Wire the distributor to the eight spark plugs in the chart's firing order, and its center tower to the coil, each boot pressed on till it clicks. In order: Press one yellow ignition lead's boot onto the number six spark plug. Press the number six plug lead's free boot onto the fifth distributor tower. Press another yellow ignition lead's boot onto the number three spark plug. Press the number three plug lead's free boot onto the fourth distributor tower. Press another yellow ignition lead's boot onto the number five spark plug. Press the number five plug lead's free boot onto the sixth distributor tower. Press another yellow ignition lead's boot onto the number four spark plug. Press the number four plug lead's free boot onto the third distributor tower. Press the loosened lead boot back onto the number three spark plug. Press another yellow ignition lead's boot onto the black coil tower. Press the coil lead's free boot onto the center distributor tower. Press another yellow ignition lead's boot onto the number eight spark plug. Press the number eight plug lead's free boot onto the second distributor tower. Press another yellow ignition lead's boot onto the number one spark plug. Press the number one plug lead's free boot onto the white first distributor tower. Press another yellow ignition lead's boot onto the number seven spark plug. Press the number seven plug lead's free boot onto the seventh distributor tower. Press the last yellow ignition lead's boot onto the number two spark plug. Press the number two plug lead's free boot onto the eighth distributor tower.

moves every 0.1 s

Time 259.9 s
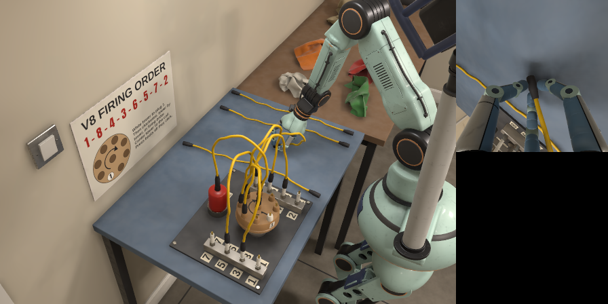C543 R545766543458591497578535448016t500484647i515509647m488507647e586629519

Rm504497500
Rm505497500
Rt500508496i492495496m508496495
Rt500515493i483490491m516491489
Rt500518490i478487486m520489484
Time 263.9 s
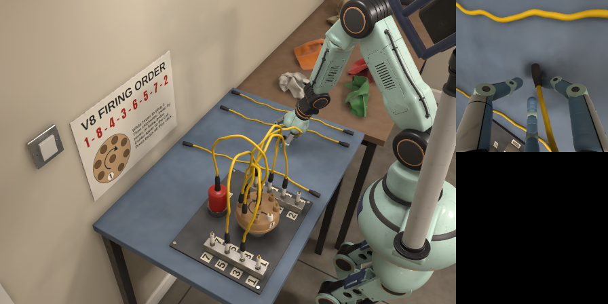C543 R550766550466593515570535438036t500474646i523513646m478513647e586626515

hold
hold
hold
hold
hold
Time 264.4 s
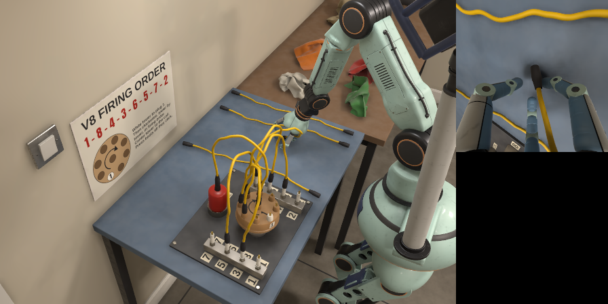C543 R550766550466593515570536438036t500474646i523513646m478513647e585627516

hold
hold
R502500502498503500500
R503500505496506500500
R504500509494510500500
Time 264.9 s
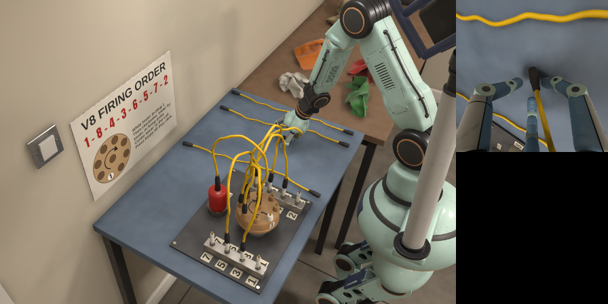C543 R551766551467593514567534434036t500474646i523513646m478513647e586627516

R505499511492513500500
R505499509493511500500
R504500507495508500500
hold
hold
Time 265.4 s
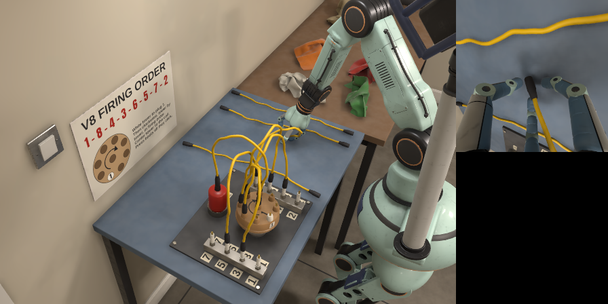C543 R553766555468594509555526421036t500474646i523513646m478513647e588627519

R500500500
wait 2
Rt500505500i496498500m504497500
R499500500499501500500
Ri496497500m504497500
Rt500505500i496497500m505498500
Ri496497500m505498500
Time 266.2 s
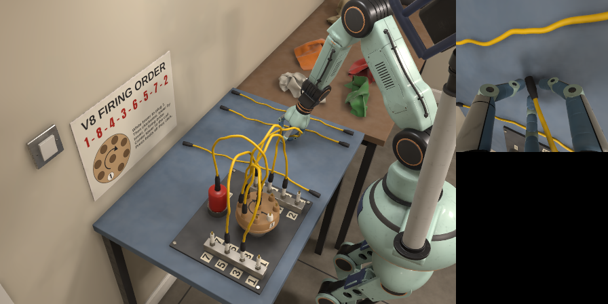C543 R553766555468594509554526420026t500479646i518511647m482510647e588628519

Rt500504500i496498500m505498500
Rt500505500i496498500m505497500
Ri496498500m505497500
Rt500500501i496498500m505497500
Rt500504498i494496497m506496496
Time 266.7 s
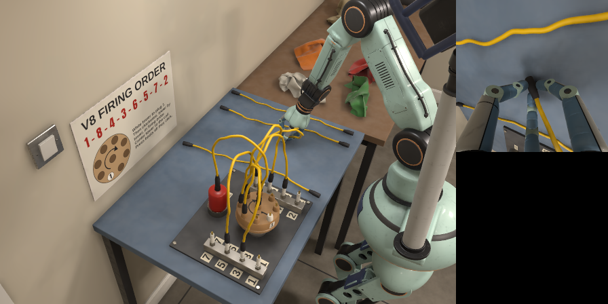C543 R553766555468594509554526420016t500484647i514508647m488507648e588627519

R500500500t500514492i482490489m518489488
Rt500524486i473485479m527485478
Rt500525485i471484477m528484477
Rm527485478
Ri472485479m526485480
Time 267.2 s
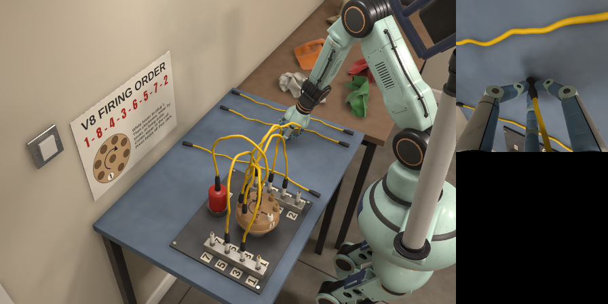C543 R553766555468594509554526420010t500486646i512506645m491505645e588627519

hold
hold
R500494500
R500488500500501500500
R499478497499504502500
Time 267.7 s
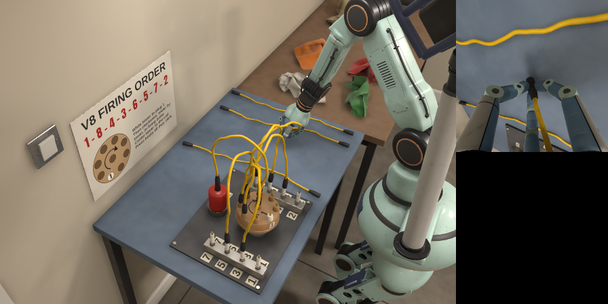C543 R552762555468594509553526419010t500486646i512506645m491505645e589626517

R497469494497507504500
R495461490495512508500
R494456487493516510500
R492455482493519512500
R487454481496521512500
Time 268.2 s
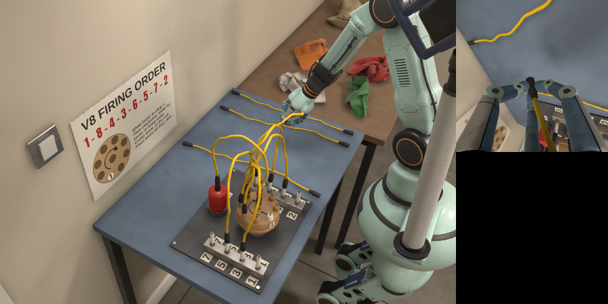C543 R548739548455588512523525406010t500486646i512506645m491506645e599612502

R475454492505522508500
R464454502513523504500
R465452498513524502500
R474451487509525502500
R486452472505525502500
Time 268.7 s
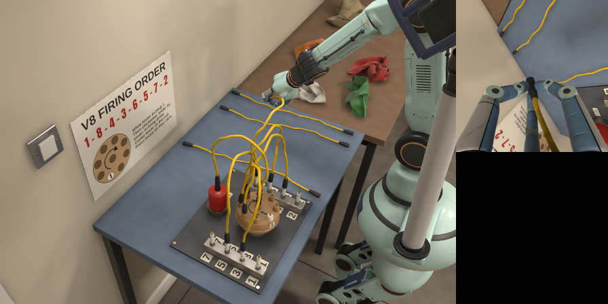C543 R534715546461580545482542411010t500486646i512506645m491506645e606603481

R496459459500523501500
R506464447495522500500
R512468442492522497500
R505471454491524494500
R495472469490526490500
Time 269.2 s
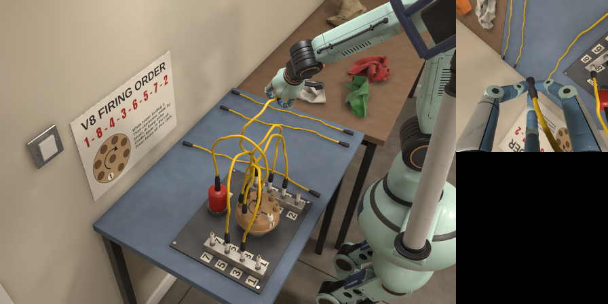C543 R536694518490586551442536427010t500486646i512506645m491506645e619600471

R489474477489526488500
R489475479487526488500t500523485i472484478m525485481
R492476478485525489500
R492476477484524490500
R492476475482523492500
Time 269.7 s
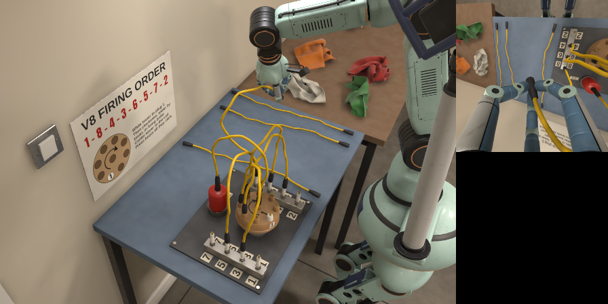C543 R532679503526594521420533450010t500486645i513506645m491506645e601604474

R493476472481522493500
R496478467481521496500
R498480463482520500500
R500483458485518504500
R503488455488517508500
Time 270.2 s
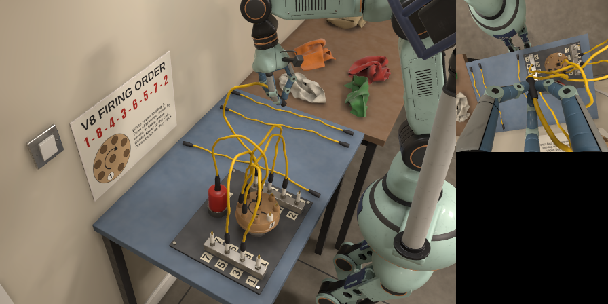C543 R531668480525595481406520473010t500487645i513506645m491506645e598605476

R506495452491518512500
R508502452494518514500
R511509453497518516500
R512515454499518517500
R514522457501516517500
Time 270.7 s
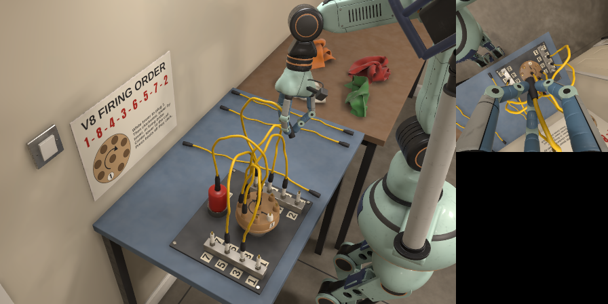C543 R536672453490596472400491505010t500487645i513506645m491506645e624600471

R514528461502513515500
R513534466504510513500
R512540471506508510500
R509545478508506506500
R504548484511504502500
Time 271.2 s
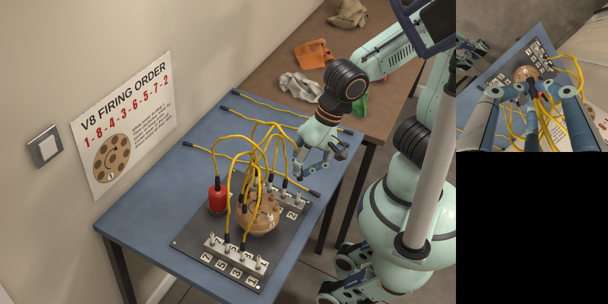C543 R542693437471595487405473517010t500487645i512506645m491506645e634600477

R494548490515503500500
R485545494518503500500
R476540496520503502500
R470533498519503503500
R468528500516503504500t501523486i471485478m524484482
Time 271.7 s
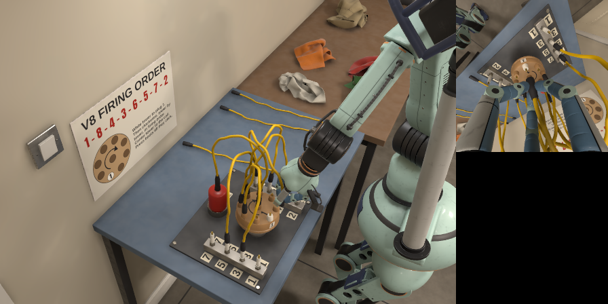C543 R530715435470593521406467513010t500487645i512506645m491506645e607602464

R469525502513502505500
R475523505508500504500
R482521508
R488516508501500502500
R492512506
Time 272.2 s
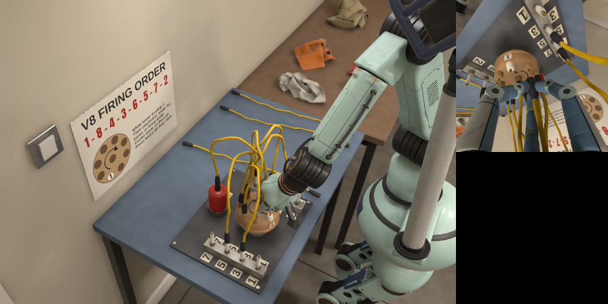C543 R519725439466589531408461510010t500487645i512507645m490505645e591608454

R494508503
R496506502t501523485i472483478m525485481
hold
hold
hold
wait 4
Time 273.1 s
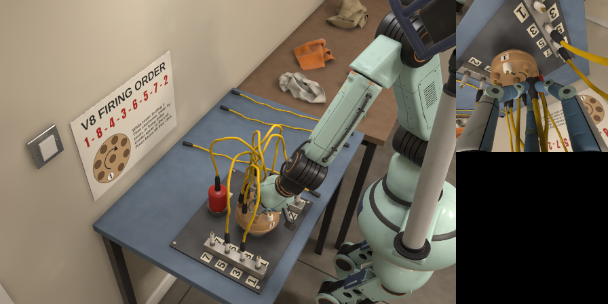C543 R518727439466589531408461510010t500487645i512507645m490505645e589609454

R500502500500500499500
R500505501500500498500
R500506501500500498500
R500506501500500498500
R500505501t501523485i473483478m525486481
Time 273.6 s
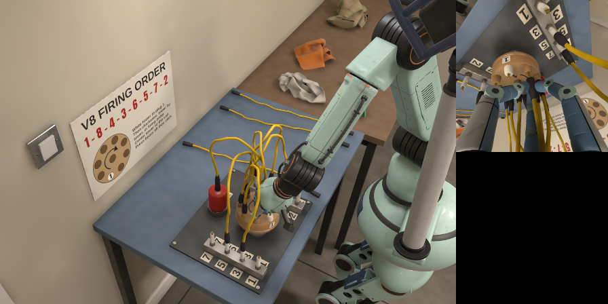C543 R518730440468590531407464510010t500487645i512507645m490505645e587610453

R499505502
R499504503
R498503503t501521487i475484481m523488484
R498503503t501517491i480487487m517491490
R499503502t501517491
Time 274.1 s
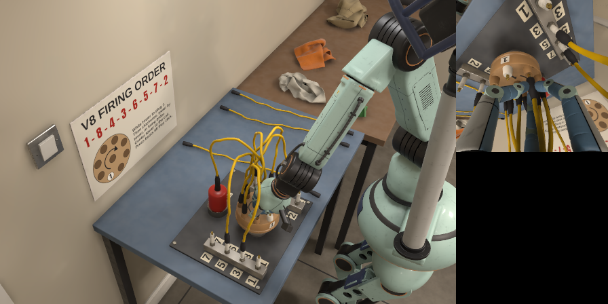C543 R517732441469590531407464510010t500486646i512507645m490506645e585611453

R500503501t501517490
R500504500t501517490i480487486
R501506499
R501508499t501518489i479487485m519490488
R500510499t501520487i476485482m522488485
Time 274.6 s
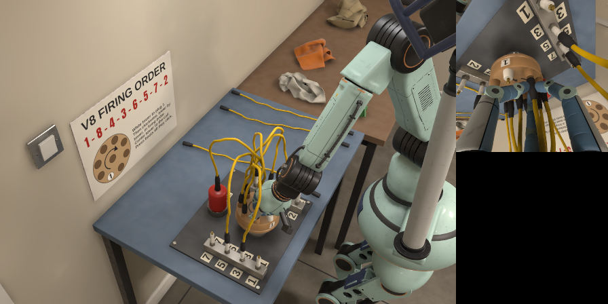C543 R518734441468590531407464510010t500487645i511508645m490507646e584612452

R500511500t501522486i474483480m525486482
R499509500t501522486i474481479m526484480
Rt500521488i474483480m528483477
R499503500
R499502500
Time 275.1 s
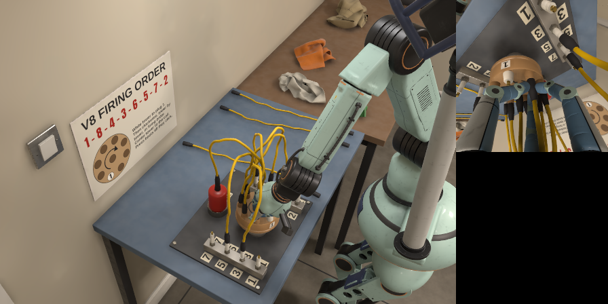C543 R518735441468590531407464510010t500487645i510508645m490506646e583612452

R499502500
hold
hold
R499499500
R499497500
Rt500520488i476484482m526485480
